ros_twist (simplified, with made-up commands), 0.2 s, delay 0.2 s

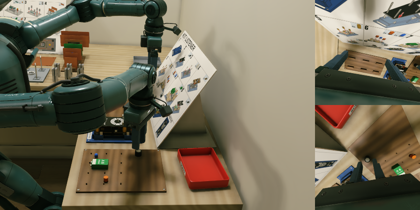R 468 -51 47, 0 0 -100, -47 -88 0, 30. L 524 273 155, 0 0 -100, 0 -100 0, 110. Base. Camera 409 -849 584, 12 88 -46, 99 -9 7

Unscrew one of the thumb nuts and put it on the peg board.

right_twist: {linear: {x: -0.045, y: 0.029, z: 0.073}, angular: {x: 0.00, y: -0.02, z: -2.09}}
right_gripper: {position: 0.030}
left_twist: {linear: {x: 0.000, y: 0.000, z: 0.000}, angular: {x: 0.00, y: 0.00, z: 0.00}}
left_gripper: {position: 0.110}
cmd_vel: {linear: {x: 0.000, y: 0.000}, angular: {z: 0.00}}
